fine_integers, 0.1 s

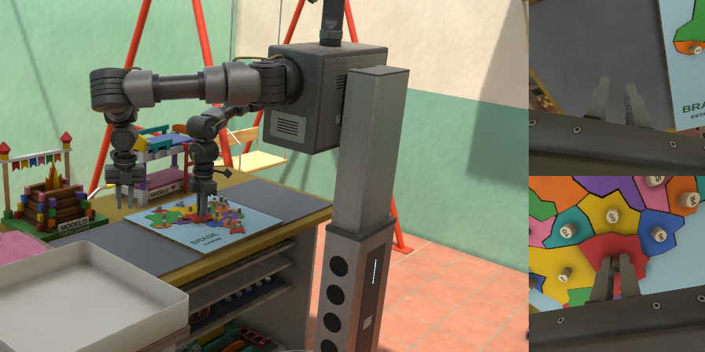R 413 113 43, 0 1 -100, -95 30 0, 10. L 466 388 126, 0 0 -100, -54 -84 0, 21. Base. Camera -889 1477 798, 58 -75 -31, -78 -63 7
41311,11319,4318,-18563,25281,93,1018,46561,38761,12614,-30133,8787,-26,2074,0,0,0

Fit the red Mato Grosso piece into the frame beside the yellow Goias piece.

41324,11340,3800,-18564,25277,89,0,46562,38767,12613,-30128,8786,-26,2074,7,0,3
